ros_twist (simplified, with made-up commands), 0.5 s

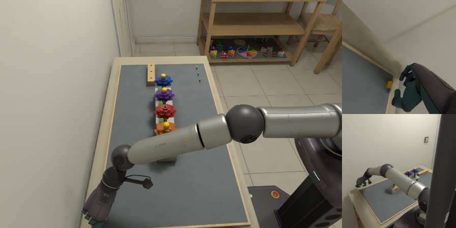R 833 114 44, 39 -12 -91, 28 96 0, 14, tips 17 27 107, 17 67 108, 7 44 74, -10 40 66, -21 39 60. Base. Camera 630 415 819, -5 -69 -72, -100 6 2

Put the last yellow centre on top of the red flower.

twist: {linear: {x: 0.000, y: 0.001, z: -0.005}, angular: {x: 0.00, y: 0.00, z: 0.02}}
gripper: {position: 0.013}
thumb: {thumb_x: 0.000, thumb_y: 0.000, thumb_z: 0.000}
index: {index_x: 0.000, index_y: 0.000, index_z: 0.000}
middle: {middle_x: 0.000, middle_y: 0.000, middle_z: 0.000}
ring: {ring_x: 0.000, ring_y: 0.000, ring_z: 0.000}
little: {little_x: 0.000, little_y: 0.000, little_z: 0.000}
cmd_vel: {linear: {x: 0.000, y: 0.000}, angular: {z: 0.000}}
